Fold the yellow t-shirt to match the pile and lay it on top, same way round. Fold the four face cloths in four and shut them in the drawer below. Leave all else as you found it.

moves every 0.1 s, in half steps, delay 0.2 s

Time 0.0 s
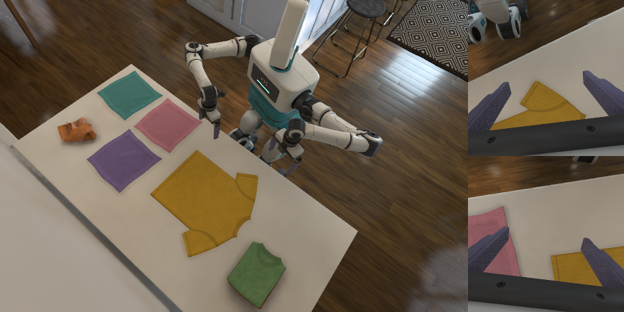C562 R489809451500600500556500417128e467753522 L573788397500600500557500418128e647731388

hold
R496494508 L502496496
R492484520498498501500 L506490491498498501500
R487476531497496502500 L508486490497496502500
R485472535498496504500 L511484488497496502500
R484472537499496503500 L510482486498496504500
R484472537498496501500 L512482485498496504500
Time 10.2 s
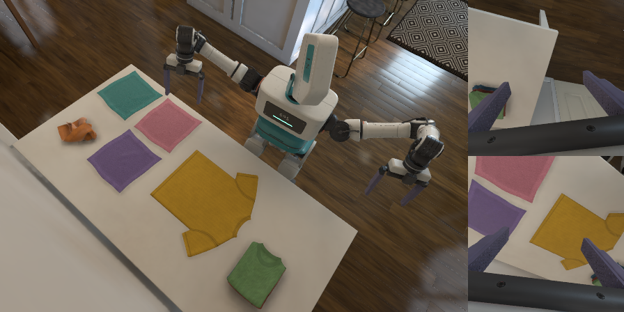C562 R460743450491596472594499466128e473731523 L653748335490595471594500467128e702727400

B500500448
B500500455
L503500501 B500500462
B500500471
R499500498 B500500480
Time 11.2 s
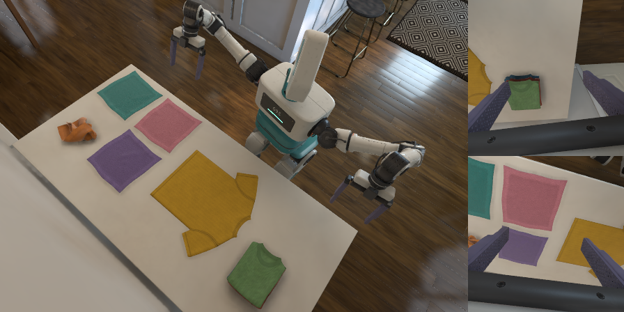C562 R460743481484596475584500446128e489730549 L622748325483595474584500446128e684727376

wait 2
L499504498
L496514498504498502500
L492526496507494503500e502520484
L488538493508492504500e499528477
L482546495512492507500e498536472
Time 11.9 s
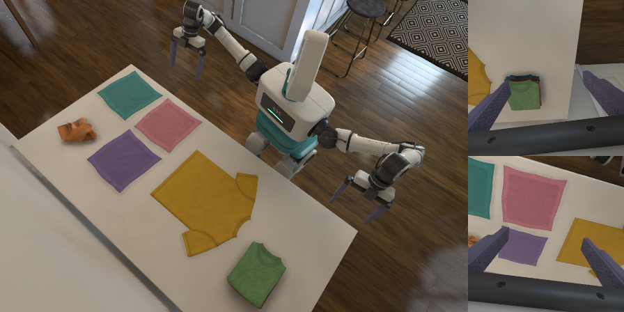C562 R460743481484596475584500446128e489730549 L621751325482596476585503447128e684729375

L474556498514490507500e495544465
L466564499516490506500e489546459
L455570502518490505500e483550454
L445574508518490505500e475556449
L434576516517490503500e465560444
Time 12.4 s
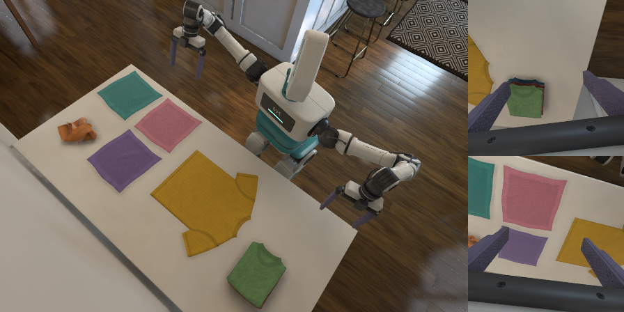C562 R460743481484596475584500446128e489730549 L614765324479597486589513456128e682741365

L422576524517492500500e456558443
L412572534516496499500e445556441
L405568545513496498500e435554443
Re501498502 L400562556511498498500e427546446
L398554567508500497500e417538450
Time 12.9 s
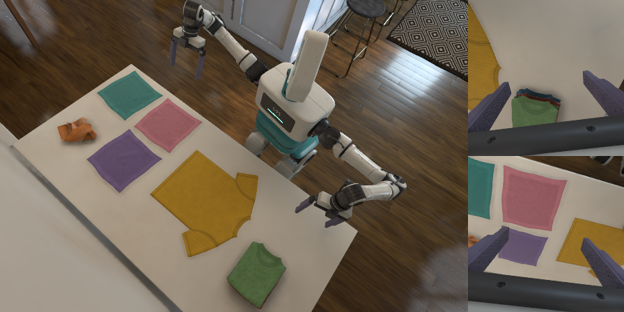C562 R460743481484596475584500446128e489730549 L590787332479598501592520466128e668758349

L398544574502502496500e407526452
L405540581498504494500e397516459
L413532586494506495500e397508466
L423528589491506497500e398500475
L433524589487506499500e395490484
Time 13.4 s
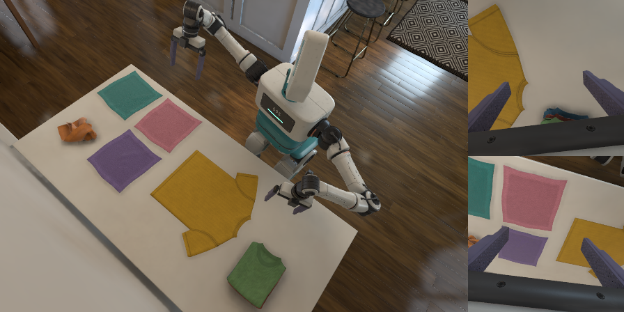C562 R460743481484596475584500446128e489730549 L566799351484599503592516464128e641764336

L445520586484508498500e395482491
L456518581483508500500e402472499
L465518572482506502500e406472508
L475516566481506503500e416468511
L483516557481506503500e422466517
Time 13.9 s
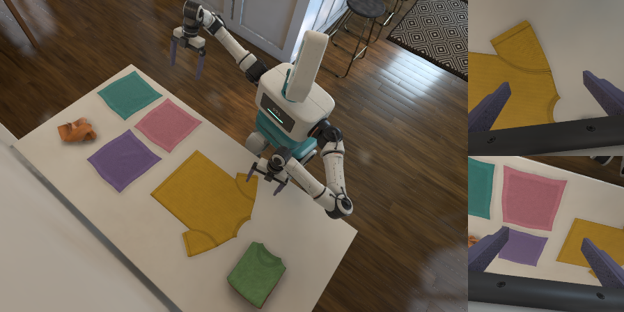C562 R460743481484596475584500446128e489730549 L549806376486598487590507456128e611758335

L488514547482506505500e431462523
L493512539483506504500e441466520
L497510531486506505500e451468524
L499510523486504505500e459472521
L501508516489504502500e466480521
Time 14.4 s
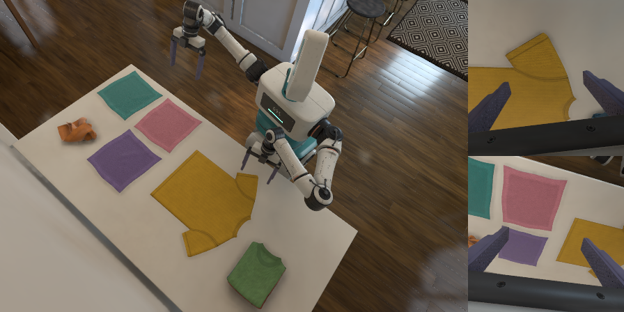C562 R460743481484596475584500446128e489730549 L546809389481594470587502451128e592749341

L501506512492504503500e477482516
L500504507494502502500
L501502504
hold
hold
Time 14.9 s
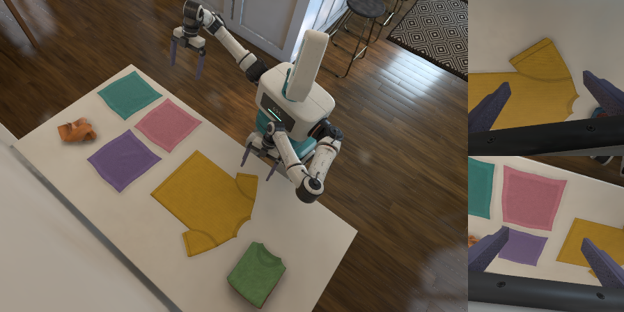C562 R460743481484596475584500446128e489730549 L546811391479591464586500449128e586744345

hold
R498504497
R492510491501504502500
R486522483505508504500
R479532473507512507500e487504485
R474544465507514510500e481508479
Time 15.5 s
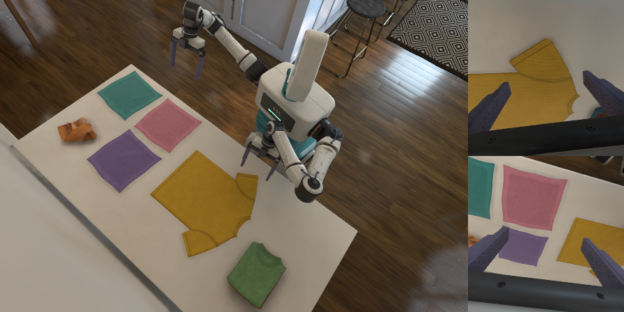C562 R459745479483596477583501444128e488730548 L546811392479591464586500449128e586745345

R469554458508514512500e480510477
R469564451506514513500e479510476
R472572444503514515500e476514472
R474580438502510518500e474518469
R483586432498506518500e473526468
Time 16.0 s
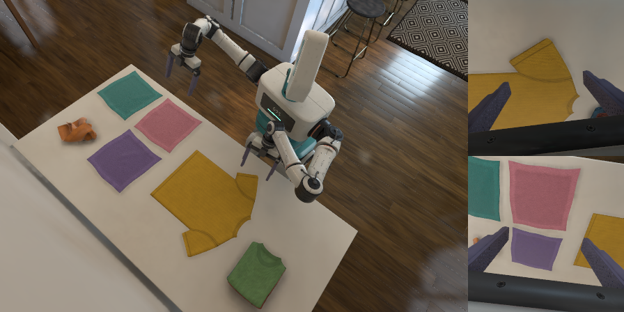C562 R451761466469594487573515433128e482733541 L546811391479591464586500449128e586745345

R495588428494504516500e474530469
R508590427490500514500e474536469
R522590425486496512500e477536470
R534586426484492508500e479540473
R548580429481490503500e481544476
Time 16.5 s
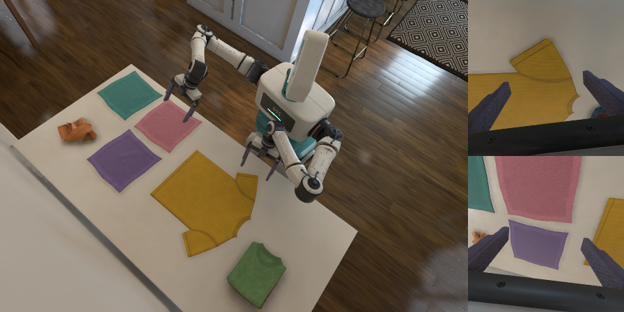C562 R450784449456589485568521430128e475741532 L546811391479591464586500449128e586745345

R557574435480488499500e485544481
R562564441481488496500e488542482
R563552450481490494500e491538487
R560540460483490492500e494532492
R552532470486490493500e497528495
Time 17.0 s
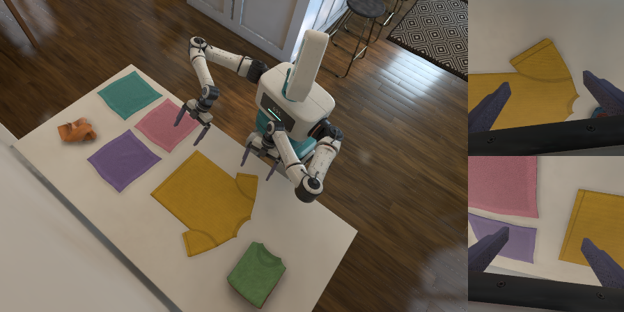C562 R464804431458584466574511433128e471752525 L546811392479591464586500449128e586745345

R541522479489494495500e497520495
R525512488493496497500e497516499
R511506495e500506500
R502502499499500498500
hold
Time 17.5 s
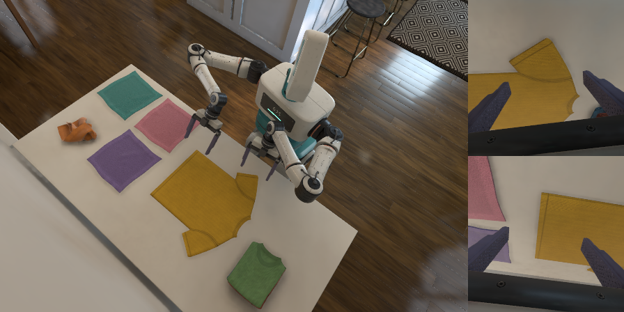C562 R475810424464582455578501437128e470757523 L546811391479591464586500449128e586745345

hold
R499510503502500499460 L500510500498500501460e497494502
R501522502503500498460 L501522502498500501460e495490503
R500528500505500497460 L501528502498500501460e493492504
R499530498505500497500 L503530501498500501460e492498506
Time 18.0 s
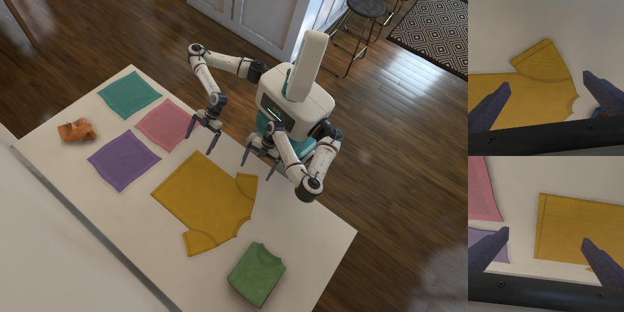C562 R475812424464582456578500437128e470757523 L546813391478590463586500449127e585744346

R500534500505498497500 L501532502497500502460
R502536499504498495460 L500534500497500502460
R500536500504500495460 L501534502499500503478
R500536500505500497460 L501534502499500503500
R500532500505500497460 L501532502498500501500
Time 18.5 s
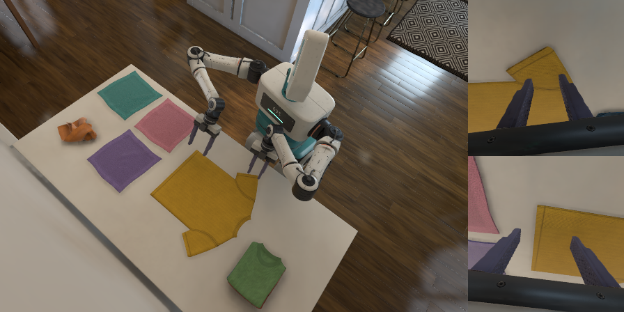C562 R475821424468586460578500438088e470760521 L547821392477589461586500449034e582747347

R500532500505500497460 L501530502498500501500
R500528500503500498473 L500528500498500501500
R500524500503500498500 L502524499498500501500
R500514500
L501502502
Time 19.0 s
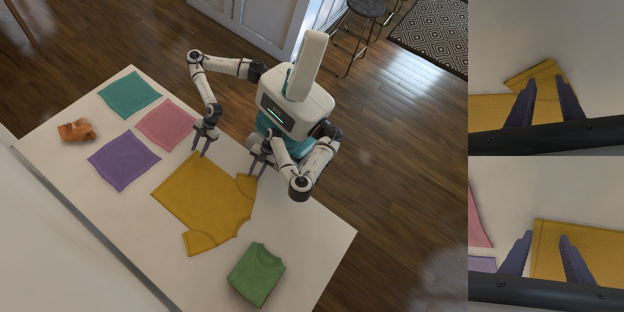C562 R475830424470588463578500438038e469763519 L547830392476588460586500449034e579752348

hold
L500500500
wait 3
R500502500 L500502500
R500504500 L500506500
R500506500 L500506500
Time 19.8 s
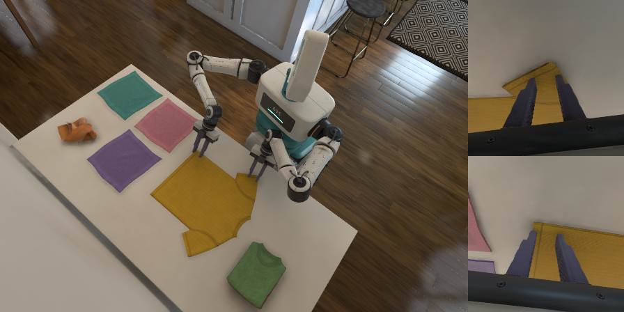C562 R475831424471588464578500438034e469763519 L547831392476588459586500449034e579752348

R500506500 L500506500
R500506500 L500506500
R500506500 L500506500
R501506502 L500506500
R501506502 L500506500
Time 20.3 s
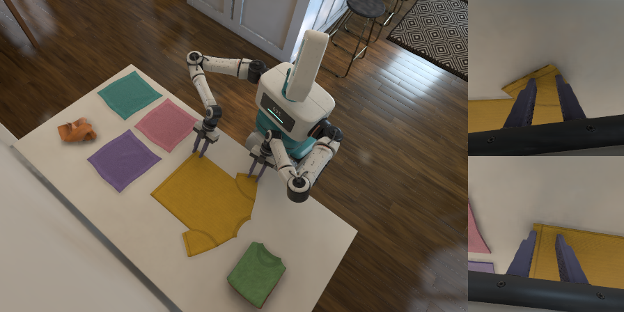C562 R475833424471588464578500438034e469764519 L547833392476588459586500449034e579753348

L500508500
R500506500
hold
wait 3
R500506500500500500495 L500506500502500499495
R502506499
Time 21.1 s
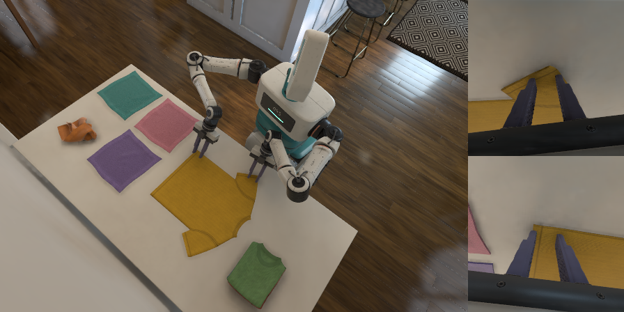C562 R475833424470588463578500438034e469764519 L547833392475588459586501449034e578754348

R502506499501500497490 L500506500500500500490
R503506498
R503506498502500499495 L500506500502500499490
L500506500502500499495
R503504498500500500495 L500506500501500497490
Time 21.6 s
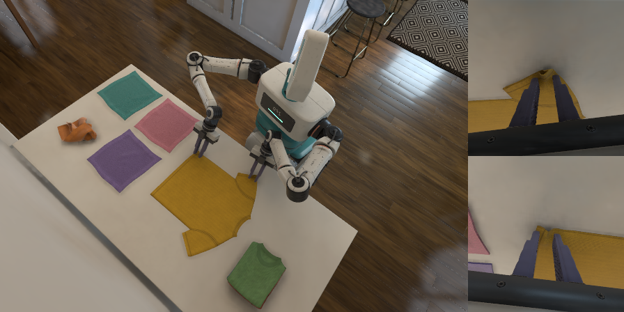C562 R476833424470588463578500437019e469764518 L547833392475588459586501449024e578754348

hold
R505506497501500497494 L502506499500500500494
hold
R505504497500500500495 L502506499501500497495
R507504496 L502506499501500497500
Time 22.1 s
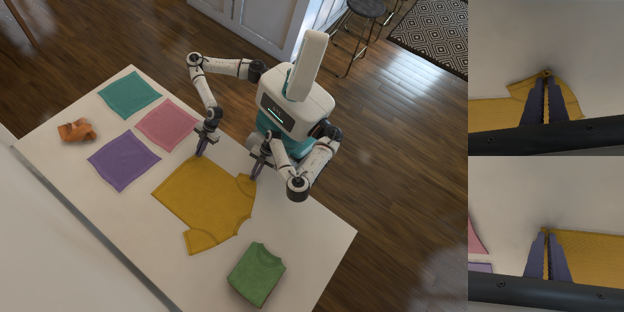C562 R476833423470588463578500437003e469765517 L547833392475588459586501449003e578754348

R505506497
R503506498
hold
L502508499
hold
hold
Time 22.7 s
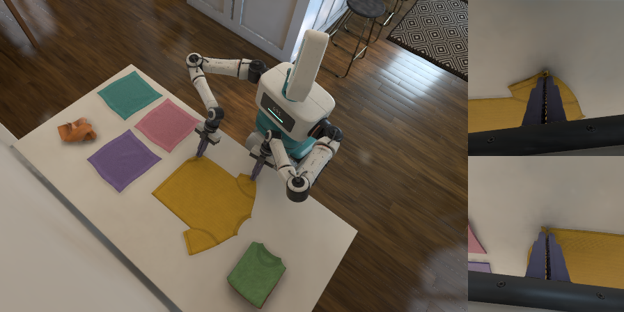C562 R477833423470588463578500437003e469765516 L547833392475588459586501449003e578754348

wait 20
R500502500505498497500 L501494497503502498500
R500496500507498493500 L501482497505502494500
R499490498507500493500 L497470495505502494500
R498486497508500494500 L493464493507504496500
R497484495508500494500 L490464490508504494500
R496482493508500494500 L490464485508504494500
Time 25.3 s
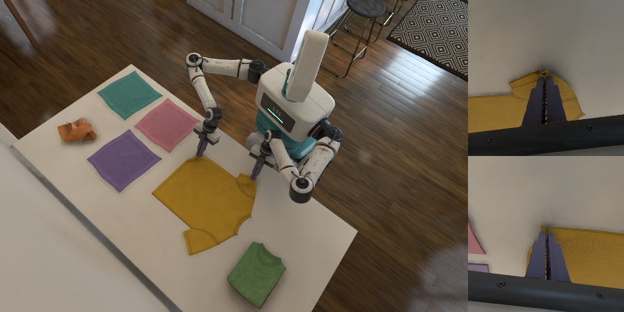C562 R477831422475591468578500438003e468763514 L546827391478590464585500447003e583749346

R493484493510500493500 L485462481508504494500
R493484490510500493500 L481462476505504494500
R490484490510500493500 L476464472507506493500
R489484488509500492500 L473466468508506494500
R489486483510500490500 L471468461508504494500
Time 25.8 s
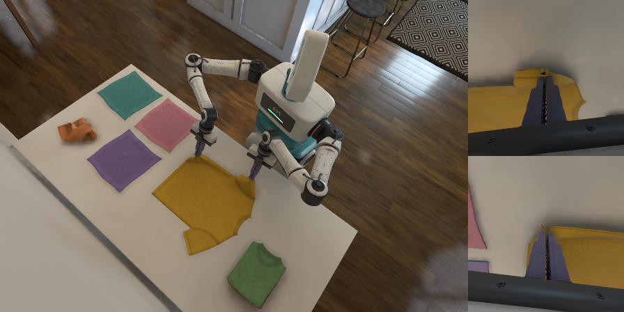C562 R475827420480595475578500438003e468760508 L542818386482594470583498444003e594744341

R488488482512500492500 L467472459507504493500
R486488483512500492500 L464476457509506492500
R485490481512500492500 L463480453510506493500
R484494480512500492500 L461486449508504494500
R484496480510500493500 L458492449508506494500
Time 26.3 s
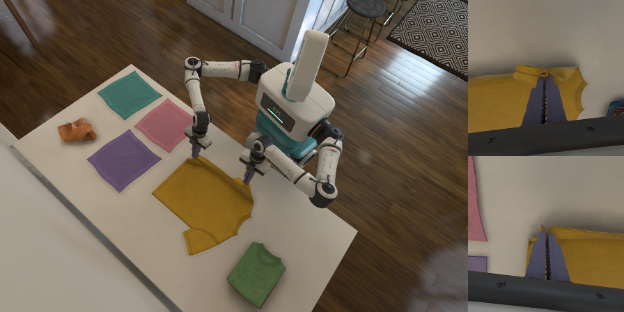C562 R472823415490599487578500438003e468757499 L532809374488597481579498439003e599743339

R482498481509502492500 L458498449509506492500
R484500480510502490500 L458504449509506492500
R484504480512500492500 L461510449508506494500
R485508481512498492500 L462514451508504494500
R486510483512500492500 L464520454508504494500
